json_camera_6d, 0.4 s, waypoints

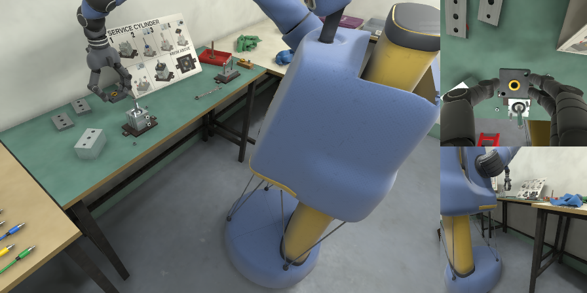R -407 -204 909, -5 72 69, 63 -51 58, 55, tips 0 -38 176, 15 39 178, -15 40 178. Base. Camera 1420, 4 -72 -69
{"arm": {"position": [-0.407, -0.204, 0.909], "rotation": [-0.775, -0.467, 0.427, 0.630, -0.513, 0.583], "gripper": 0.055, "thumb": [0.000, -0.038, 0.176], "index": [0.015, 0.039, 0.178], "middle": [-0.015, 0.040, 0.178]}, "base": [0.000, 0.000, 0.000]}

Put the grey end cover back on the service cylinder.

{"arm": {"position": [-0.348, -0.212, 0.860], "rotation": [-0.785, -0.455, 0.419, 0.617, -0.521, 0.590], "gripper": 0.040, "thumb": [0.000, -0.023, 0.172], "index": [0.015, 0.024, 0.175], "middle": [-0.015, 0.030, 0.176]}, "base": [0.000, 0.000, 0.000]}
